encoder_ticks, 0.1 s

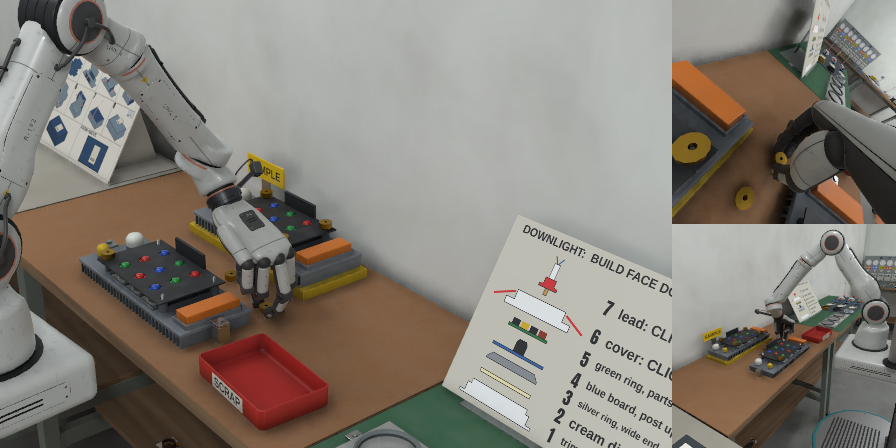R joints -11 30 111 -64 64 114, 578 -33 21, 0 0 -100, 6 -100 0, 17, tips 21 45 176, 34 83 178, 9 84 178, -14 57 88, -30 57 80. Torso joints 502. Base. Camera -460 -1275 909, 64 65 -41, 72 -69 1
1919,2390,3317,1317,2781,3344,17,21,45,176,34,83,178,9,84,178,-14,57,88,-30,57,80,502,0,0,2048

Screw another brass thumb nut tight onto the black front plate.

1918,2385,3317,1316,2788,3340,3,23,58,173,33,78,176,9,78,175,-14,58,84,-30,58,77,502,0,0,2048
